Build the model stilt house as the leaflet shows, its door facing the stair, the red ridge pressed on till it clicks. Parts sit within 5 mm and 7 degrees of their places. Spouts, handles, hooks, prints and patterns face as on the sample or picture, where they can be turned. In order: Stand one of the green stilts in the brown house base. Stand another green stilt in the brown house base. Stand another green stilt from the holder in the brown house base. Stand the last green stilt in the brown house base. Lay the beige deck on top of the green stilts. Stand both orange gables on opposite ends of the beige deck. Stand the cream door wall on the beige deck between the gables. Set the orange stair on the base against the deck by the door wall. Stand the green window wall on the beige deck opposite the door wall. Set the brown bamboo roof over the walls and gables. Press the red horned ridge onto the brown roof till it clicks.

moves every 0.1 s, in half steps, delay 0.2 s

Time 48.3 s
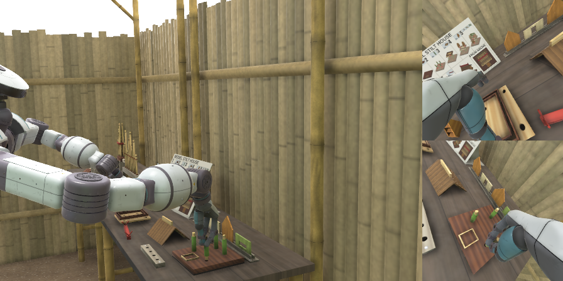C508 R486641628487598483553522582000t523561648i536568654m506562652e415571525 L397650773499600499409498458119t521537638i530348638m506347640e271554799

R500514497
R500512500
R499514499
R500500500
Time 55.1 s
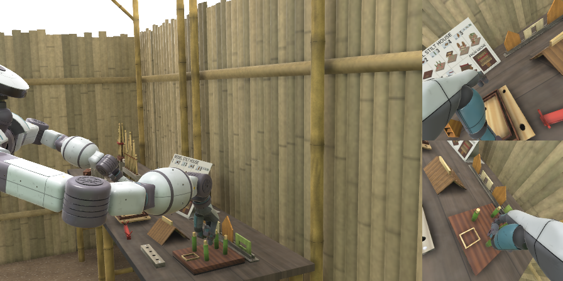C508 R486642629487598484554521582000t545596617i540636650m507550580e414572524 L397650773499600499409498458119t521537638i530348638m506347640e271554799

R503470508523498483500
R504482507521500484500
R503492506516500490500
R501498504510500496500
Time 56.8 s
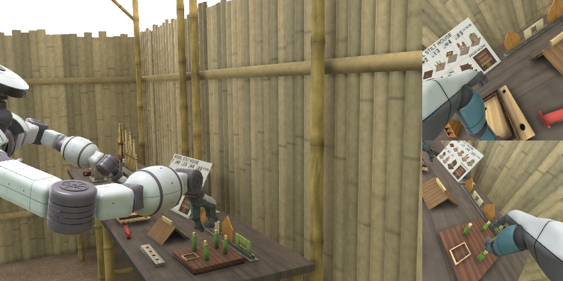C508 R488633632502600504554495584053t535531656i536632653m508577643e409574515 L397650773499600499409498458119t521537638i530348638m506347640e271554799

Rt494484496m500513499
Rt497490497i500499500
hold
Rt499505501i500498500m500495500
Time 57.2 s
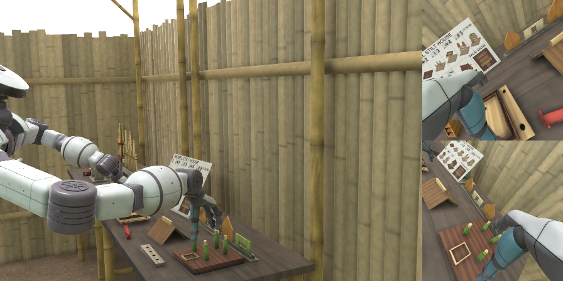C508 R488633632502600504554495584119t522489653i534629654m509629655e409574515 L397650773499600499409498458119t521537638i530348638m506347640e271554799

Rt500510501i500497499m500491500
Rt500512501i500495499m500489500
Rt500511500i500493499m500489500
Rt500510500i500492499m500489500
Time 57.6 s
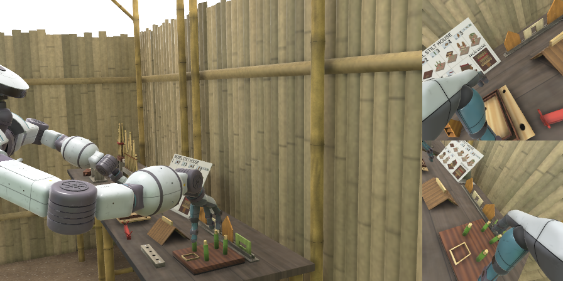C508 R488633632502600504554495584107t521495653i533622656m509623654e409574515 L397650773499600499409498458119t521537638i530348638m506347640e271554799

Rt500511500i500491500m500489500
Rt500511500i500490500m500489500
Rt500511500i500490500m500489500
Rt500510500i500489500m500489500
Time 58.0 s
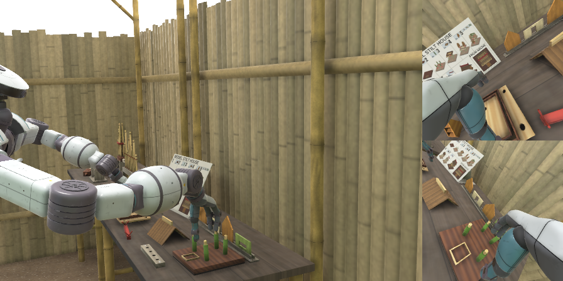C508 R488633632502600504554495584082t521508653i533611655m509610654e409574515 L397650773499600499409498458119t521537638i530348638m506347640e271554799

Rt500509500i500489500m500489500
Rt500508500i500489500m500489500
Rt500508500i500489500m500489500
Rt500509500i500489500m500489500
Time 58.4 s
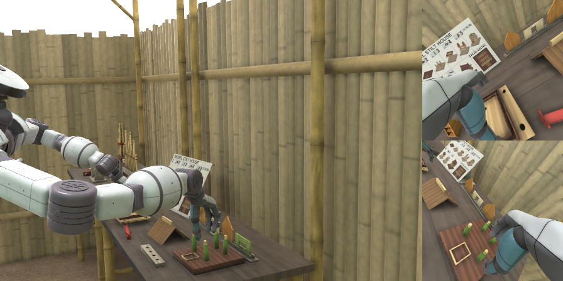C508 R488633632502600504554495584056t521520653i533597655m509596654e409574515 L397650773499600499409498458119t521537638i530348638m506347640e271554799

Rt500509500i500489500m500495500
Rt500509500i500495500m500495500
Rt500504500i500496500m500497500
Rt500500499m500499500
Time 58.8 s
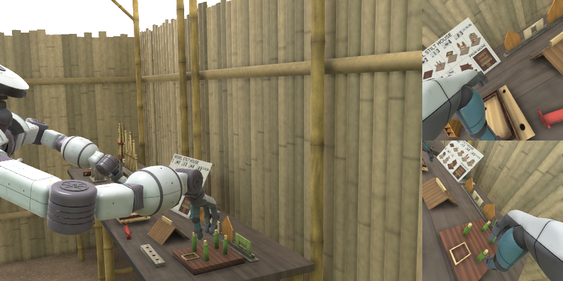C508 R488633632502600504554495584033t521530654i533584655m509585654e409574515 L397650773499600499409498458119t521537638i530348638m506347640e271554799

Rt500505498i500495499m500497499
R499510501499500496500t500501500i500499500m500499500
R499526501496500490500t500504499i500498499m500498499
R497544500494500492500t501510498i500495499m500495499
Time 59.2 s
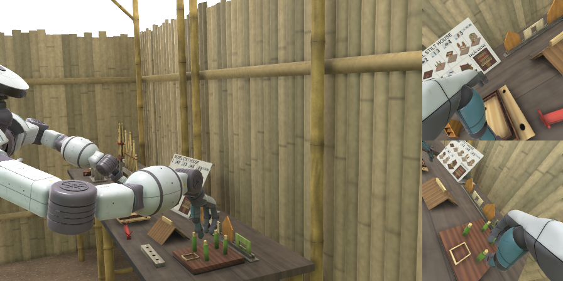C508 R488633632503600504554495584025t522535652i533580654m509582654e408574515 L397650773499600499409498458119t521537638i530348638m506347640e271554799

R499556499497500494500t500499500i500501500m500500501e497516503
R500554500t500499501i500499501m500499501
R500542500t499498502i500498501m500497501
R500524500m500495500
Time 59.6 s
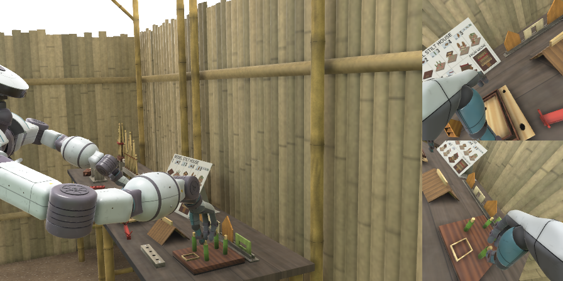C508 R488643632508600502554494584019t522539652i533578654m509579654e408578515 L397650773499600499409498458119t521537638i530348638m506347640e271554799

Rt500504500i500495500m500495500
Rt500505500i500495500m500495500
Rt500505500i500495500m500495500
Rt500504500i500500499m500495500
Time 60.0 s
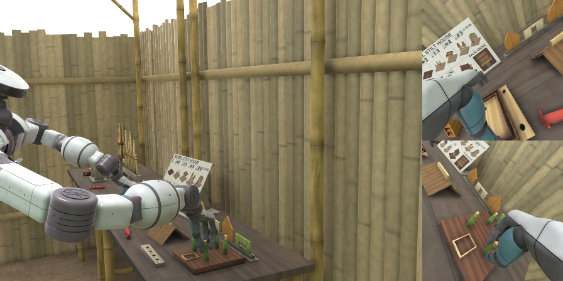C508 R488647632508600502554494584014t521540653i533575655m509574655e408579516 L397650773499600499409498458119t521537638i530348638m506347640e271554799

Rt500503499i500497499m500498499
Rt501511496i499494498m500495497
Rt501515495i499491498m499493496
hold
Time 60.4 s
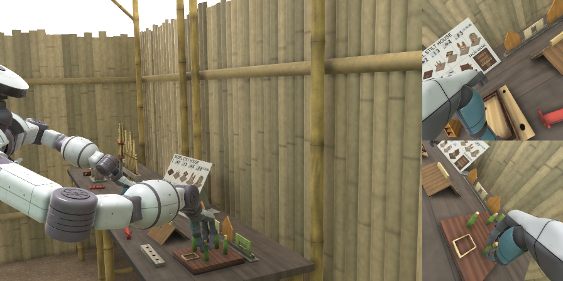C508 R488647632508600502554494584009t522543653i534572654m509572655e408579516 L397650773499600499409498458119t521537638i530348638m506347640e271554799

R500500500500500503500t501515496m499493497
R503500500500500506500t502515495i498492497m500493497
R504500499501500507500t502515495m500492497
R506500497501500510500t502516495
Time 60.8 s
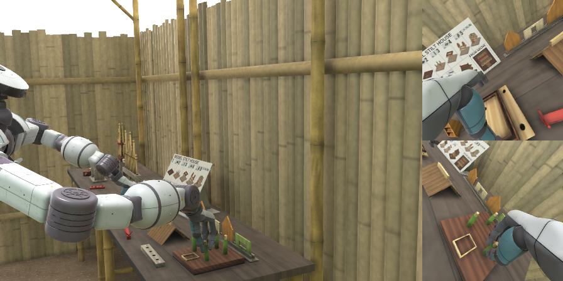C508 R488647632506600502554495584006t521544653i534571655m508571654e408579516 L397650773499600499409498458119t521537638i530348638m506347640e271554799

R506504497
R504510499i498491497m500492496
R500514500t502518494
Rt502520493i498490496m499491496
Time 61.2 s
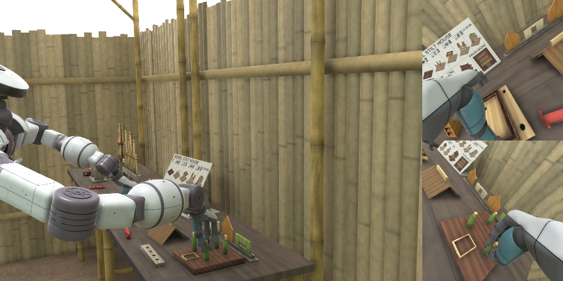C508 R489647632502600503554497584006t522544653i534570654m509571654e409579517 L397650773499600499409498458119t521537638i530348638m506347640e271554799

hold
hold
R501506499t501510497i499495498m500495498
R501500499t500499500i500500501m501500500
Ri500501500m501501500
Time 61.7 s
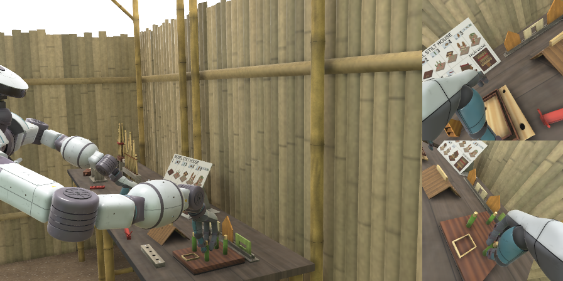C508 R488647632502600503554497584006t521544653i534570654m508570654e409579517 L397650773499600499409498458119t521537638i530348638m506347640e271554799

Rt500499500
Ri499501500m500501500
R499496499t500499500i499501500m500501500
R499476501t500495500i500505500m500506500
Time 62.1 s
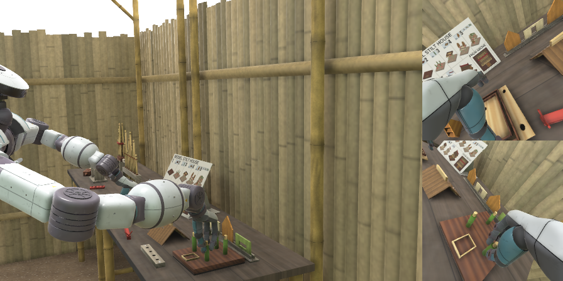C508 R489647632502600503554497584010t522542653i534573655m509572654e409579517 L397650773499600499409498458119t521537638i530348638m506347640e271554799

R501452501501500501500t500490500i500510499m500511500e504476496
R504436504t500492500i500510499e508470500
R511432508t500500501i500501500m500501500e511470506
R531444525503500503500t500501500i500500501m500499500
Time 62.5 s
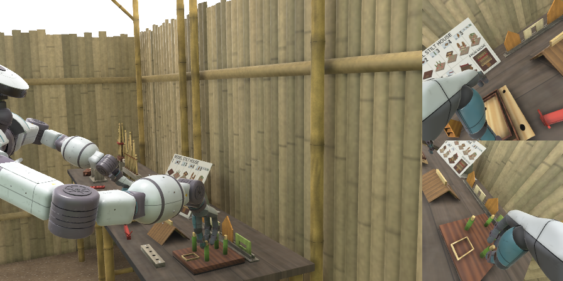C508 R489639632501600503554497584027t521534653i534581654m509582654e409575517 L397650773499600499409498458119t521537638i530348638m506347640e271554799

R557460542504500504500t500501500m500499500
R571486554504500507500
R571506554504500507500
R551520540
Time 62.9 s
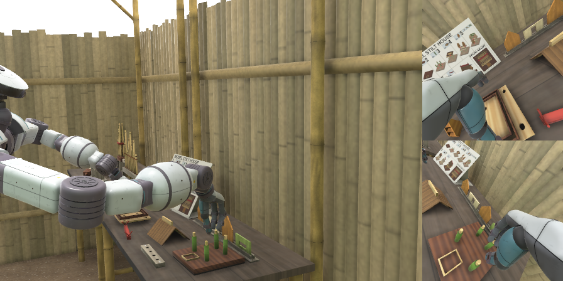C508 R499630640498600506554496584026t522535653i534581655m509581654e415574527 L397650773499600499409499458119t521537638i530348638m506347640e271554799

R528526520503500500500e511508534
R511518506e503504511
hold
hold
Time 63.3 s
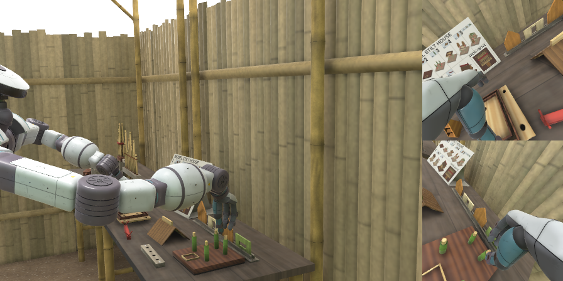C508 R506635646496600508554496584026t521535653i534581655m509581654e419576537 L397650773499600499409498458119t521537638i530348638m506347640e271554799

hold
R501522499
R501540499500502497500
R501554499
